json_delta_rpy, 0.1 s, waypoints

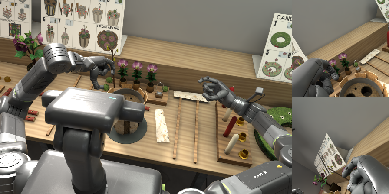R 520 -258 1143, -25 96 11, 97 25 0, 38, tips 15 10 114, 15 83 115, 6 43 74, -10 40 66, -21 40 59. L 440 94 1176, 5 -38 -92, -95 28 -16, 39, tips 15 -10 115, 15 -84 116, 6 -44 74, -10 -40 66, -21 -39 60. Base. Camera -190 -123 1796, 68 8 -73, 17 -98 6

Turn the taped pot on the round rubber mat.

{"right": {"position": {"x": 0.1, "y": 2.1, "z": 0.9}, "rotation": {"roll": -0.3, "pitch": 0.3, "yaw": 0.1}, "thumb": {"thumb_x": -0.1, "thumb_y": -0.1, "thumb_z": 0.0}, "index": {"index_x": 0.0, "index_y": 0.1, "index_z": 0.0}, "middle": {"middle_x": 0.0, "middle_y": 0.6, "middle_z": -0.6}, "ring": {"ring_x": 0.0, "ring_y": 0.1, "ring_z": -0.8}, "little": {"little_x": 0.3, "little_y": 0.0, "little_z": 0.1}}, "left": {"position": {"x": -0.9, "y": 0.6, "z": 0.6}, "rotation": {"roll": -0.4, "pitch": -0.1, "yaw": 0.0}, "grip": 0.41, "thumb": {"thumb_x": -0.5, "thumb_y": -0.4, "thumb_z": -0.3}, "index": {"index_x": -0.2, "index_y": -0.1, "index_z": -0.4}, "middle": {"middle_x": 0.2, "middle_y": -0.2, "middle_z": -0.3}, "ring": {"ring_x": 0.0, "ring_y": 0.1, "ring_z": -0.1}, "little": {"little_x": -0.6, "little_y": -0.1, "little_z": -0.4}}, "base": {"forward": 1.4, "left": -16.7, "turn_left": 0.0}}
